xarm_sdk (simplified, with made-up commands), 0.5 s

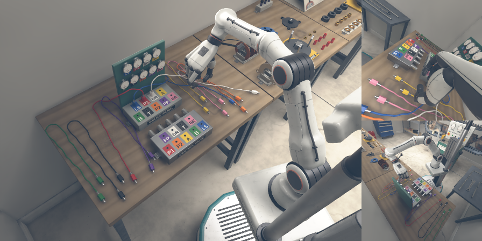R 615 190 113, -8 2 -100, -40 92 5, 19, tips 24 38 154, 24 96 157, 9 61 105, -14 57 94, -30 55 85. Base. Camera -175 574 1059, 54 -21 -82, -30 -95 5
arm.set_servo_cartesian([615.3, 189.7, 113.3, 176.8, -3.7, -156.2])
arm.set_gripper_position(121)
arm.move_thumb(23.9, 37.9, 154.2)
arm.move_index(23.9, 95.8, 156.5)
arm.move_middle(8.7, 61.5, 105.0)
arm.move_ring(-13.9, 57.0, 93.6)
arm.move_little(-30.3, 55.4, 84.5)
base.move(0.0, 0.0, 0.0)

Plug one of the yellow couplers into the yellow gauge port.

arm.set_servo_cartesian([632.9, 171.8, 52.5, 179.7, -23.0, -159.9])
arm.set_gripper_position(122)
arm.move_thumb(23.9, 38.0, 154.2)
arm.move_index(23.9, 95.9, 156.5)
arm.move_middle(8.7, 61.5, 104.8)
arm.move_ring(-14.1, 57.8, 93.0)
arm.move_little(-30.0, 56.0, 84.1)
base.move(0.0, -0.1, 0.0)
